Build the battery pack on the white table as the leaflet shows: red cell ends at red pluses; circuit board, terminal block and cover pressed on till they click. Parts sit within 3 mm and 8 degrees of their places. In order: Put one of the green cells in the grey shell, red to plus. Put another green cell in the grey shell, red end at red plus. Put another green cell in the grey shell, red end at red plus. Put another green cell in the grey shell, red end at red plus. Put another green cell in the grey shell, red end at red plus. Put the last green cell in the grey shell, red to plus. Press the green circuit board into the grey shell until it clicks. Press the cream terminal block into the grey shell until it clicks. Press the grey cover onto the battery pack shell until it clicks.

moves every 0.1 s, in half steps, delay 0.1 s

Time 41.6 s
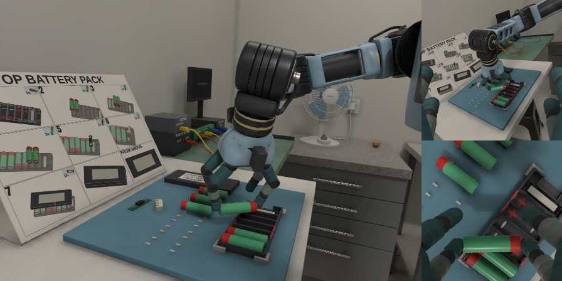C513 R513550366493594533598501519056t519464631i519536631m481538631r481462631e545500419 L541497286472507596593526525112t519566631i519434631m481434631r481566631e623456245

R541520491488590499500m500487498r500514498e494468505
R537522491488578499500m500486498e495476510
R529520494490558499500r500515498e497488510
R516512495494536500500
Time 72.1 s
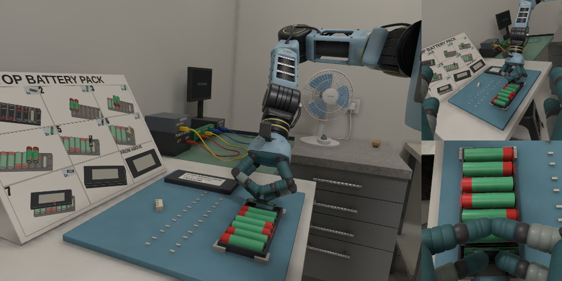C513 R525557376476580446408500540000t519494608i519506608m481511610r481489610e561476469 L541497286472507596593526525112t519566631i519434631m481434631r481566631e623456245

hold
hold
hold
R502506502502500500500
R502512504
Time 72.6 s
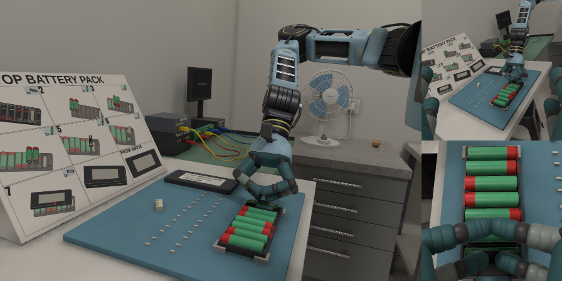C513 R525557375477580445408500539000t519494608i519506608m481511610r481489610e561476468 L541497286472507596593526525112t519566631i519434631m481434631r481566631e623456245

R502516504
R502516504
R502512502
R502510502
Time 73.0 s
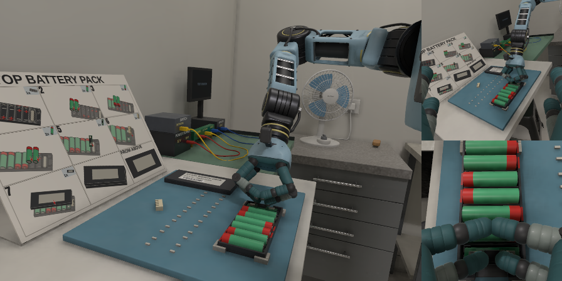C513 R525559376477581446408500539000t519494608i519506608m481511610r481489610e561477468 L541497286472507596593526525112t519566631i519434631m481434631r481566631e623456245

R502508500
R502508502
R502508502
R502508502
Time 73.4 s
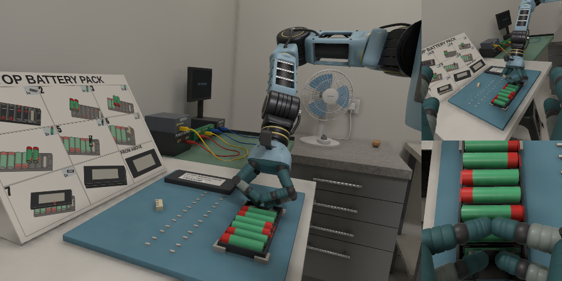C513 R525560376477581446408500539000t519494608i519506608m481511610r481489610e560478468 L542496286472507596593526525112t519566631i519434631m481434631r481566631e623456245

hold
hold
hold
R502502502
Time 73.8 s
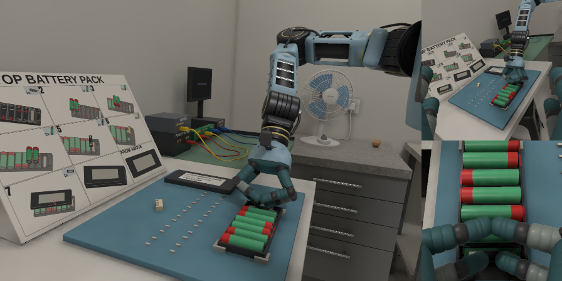C513 R525561375477581446408500539000t519494608i519506608m481511609r481489610e560478468 L542497286472507596593526525112t519566631i519434631m481434631r481566631e623456245

R502500502t500498500i500501499m500497498r500503498
Rt500490501i500509501m500505499r500495499
Rt500485501i500514501m500510500r500490500
Ri500514501m500511500r500489500
R504498502i500509500
